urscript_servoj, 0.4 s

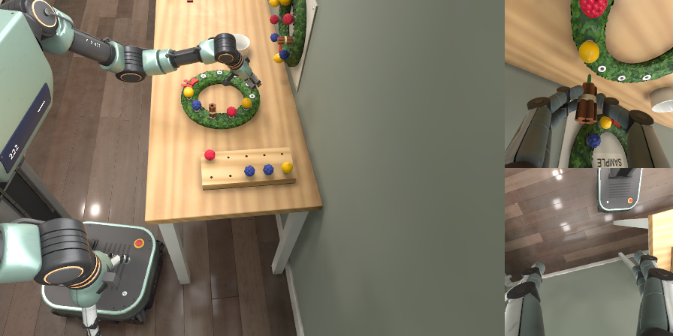R joints -14 144 126 -50 49 118, 397 -331 342, 0 0 -100, 0 100 0, 126, tips 0 -75 146, 12 74 147, -12 74 147. L joints 25 30 82 8 -84 -51, 610 515 160, 37 36 -86, -70 71 0, 17, tips 0 17 145, 12 -16 146, -12 -19 146. Torso joints 798. Base. Camera 644 -484 1048, 0 57 -82, 99 9 6
servoj([-0.2470, 2.5054, 2.2030, -0.8695, 0.8510, 2.0542]) # right
rq_move(0) # right
set_thumb([0.000, -0.075, 0.146]) # right
set_index([0.012, 0.074, 0.147]) # right
set_middle([-0.012, 0.074, 0.147]) # right
servoj([0.4388, 0.5149, 1.4374, 0.1469, -1.4695, -0.8962]) # left
rq_move(220) # left
set_thumb([0.000, 0.017, 0.145]) # left
set_index([0.012, -0.016, 0.146]) # left
set_middle([-0.012, -0.019, 0.146]) # left
set_torso([0.798])
set_base([0.000, 0.000, 0.0000])

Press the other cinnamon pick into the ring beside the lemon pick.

servoj([0.4468, 0.5253, 1.4093, 0.1467, -1.4485, -0.8953]) # left
rq_move(250) # left
set_thumb([0.000, -0.010, 0.131]) # left
set_index([0.012, 0.005, 0.136]) # left
set_middle([-0.012, 0.006, 0.136]) # left
